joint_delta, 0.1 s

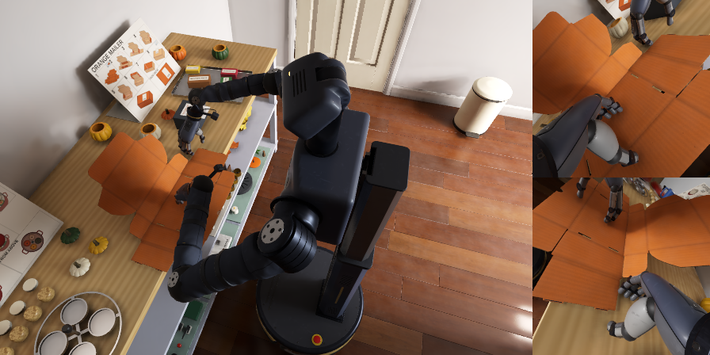R joints 62 43 -73 66 97 -61 -58, 599 -272 870, -3 -13 -99, 34 93 -14, 55, tips 15 12 124, 21 82 126, 4 82 126, -12 82 122, -28 84 109. L joints 51 21 -79 103 24 -77 63, 486 -14 870, -5 1 -100, -96 29 5, 82, tips 15 1 124, 21 -94 125, 4 -99 125, -12 -95 122, -27 -95 107. Torso joints 758. Base. Camera -7 539 1951, 20 -55 -81, -95 -30 -3

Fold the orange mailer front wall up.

R501496500494502495496499t500500500i501498500m500500500r501499500l499500500 L497498499485515502493499t500500500i500500500m499502501r500500500l500499500 B500500500
